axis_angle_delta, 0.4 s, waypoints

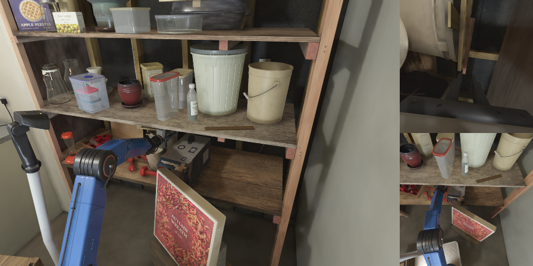R 450 970 848, 41 91 -9, 5 7 100, 27. Camera 773 -390 1567, -10 88 -47, 99 10 -1

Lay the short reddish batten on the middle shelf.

position: 0.7 1.1 -0.4; rotation: -0.33 -0.92 -0.21 1.9
